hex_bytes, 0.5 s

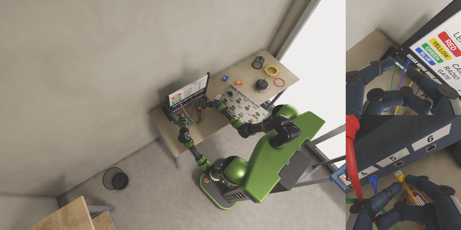R 176 1629 935, -42 75 51, 91 31 29, 0, tips 0 -11 146, 12 11 147, -12 -22 98. L -28 1401 678, -40 55 74, 51 -53 67, 0, tips 0 13 146, 12 -21 146, -12 22 97. Base. Camera 2552, -4 89 45, 100 5 0

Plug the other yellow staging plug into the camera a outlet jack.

83480C8367D381180FFFF800800800800800800800800800800800800800800800FFF800800800800800800800800800800800800
